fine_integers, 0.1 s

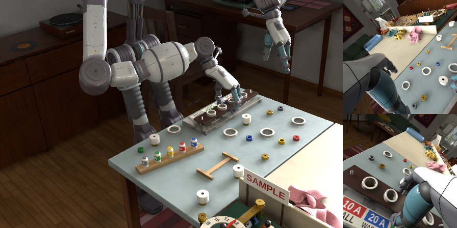R 538 -22 829, 1 -1 -100, 100 -1 1, 61, tips 21 17 153, 30 98 155, 6 98 155. L 663 120 1001, 0 0 -100, -94 35 0, 86, tips 21 14 152, 22 -130 153, 8 -55 93. Base. Camera 1504 -1176 1673, -65 57 -51, 68 73 -6
53827,-2163,82856,22217,21974,58,6100,2145,1657,15317,2986,9772,15450,578,9822,15472,66308,12048,100085,17901,-25805,49,8559,2150,1390,15182,2174,-12958,15252,835,-5461,9337,0,0,0

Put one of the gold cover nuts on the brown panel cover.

53828,-2163,83056,22216,21973,63,6183,2145,1757,15317,2981,9810,15451,583,9846,15467,66306,12050,100080,17901,-25805,49,8525,2136,1349,15194,2166,-12953,15253,863,-5460,9408,-2,-10,-1
